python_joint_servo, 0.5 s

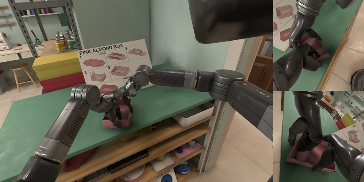R joints 93 31 -83 76 86 -51 -2, 644 -78 880, 6 8 -100, 69 72 10, 96, tips 5 -13 121, 22 115 120, 6 111 124, -10 114 118, -27 99 105. L joints 78 11 -56 74 68 -80 15, 571 -38 872, -26 -8 -96, -73 67 14, 3, tips 16 -36 124, 16 -65 125, 6 -44 70, -10 -41 62, -21 -40 57. Torso joints 199. Camera 117 113 1319, 74 -42 -52, -53 -85 -7
right.servo_j([1.621, 0.542, -1.442, 1.330, 1.503, -0.888, -0.030])
right.gripper.move(0.096)
right.move_thumb(0.005, -0.013, 0.121)
right.move_index(0.022, 0.115, 0.120)
right.move_middle(0.006, 0.111, 0.124)
right.move_ring(-0.010, 0.114, 0.118)
right.move_little(-0.027, 0.099, 0.105)
left.servo_j([1.365, 0.196, -0.974, 1.285, 1.181, -1.401, 0.257])
left.gripper.move(0.003)
left.move_thumb(0.016, -0.036, 0.124)
left.move_index(0.016, -0.065, 0.125)
left.move_middle(0.006, -0.044, 0.070)
left.move_ring(-0.010, -0.041, 0.062)
left.move_little(-0.021, -0.040, 0.057)
torso.move(0.199)

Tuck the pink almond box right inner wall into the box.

right.servo_j([1.622, 0.533, -1.451, 1.318, 1.504, -0.906, -0.043])
right.move_thumb(0.003, 0.020, 0.124)
right.move_index(0.021, 0.085, 0.129)
right.move_middle(0.006, 0.096, 0.125)
right.move_ring(-0.011, 0.108, 0.120)
right.move_little(-0.028, 0.100, 0.105)
left.servo_j([1.365, 0.197, -0.972, 1.288, 1.183, -1.402, 0.255])
left.gripper.move(0.000)
left.move_thumb(0.017, -0.050, 0.119)
left.move_index(0.018, -0.047, 0.119)
left.move_middle(0.006, -0.044, 0.069)
left.move_ring(-0.010, -0.041, 0.061)
left.move_little(-0.021, -0.040, 0.056)
